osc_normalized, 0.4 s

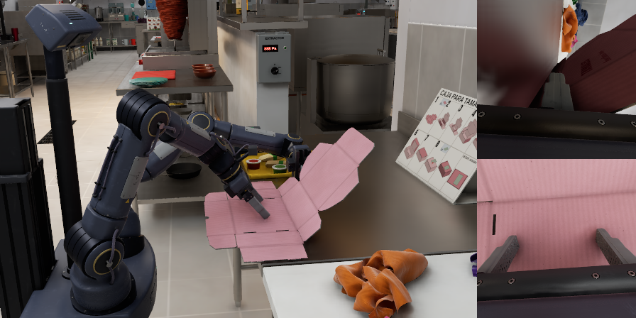R 483 22 818, 62 1 -78, 1 -100 0, 108. L 642 119 858, 5 -98 -18, 0 -18 98, 0. Base. Camera 294 -1348 1366, 9 95 -28, 99 -10 -2

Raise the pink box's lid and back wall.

[0.000, 0.000, 0.000, 0.000, 0.000, 0.000, -0.98, -0.276, -0.001, 0.006, -0.045, 0.070, -0.378, 0.99, 0.000, 0.000, 0.000]
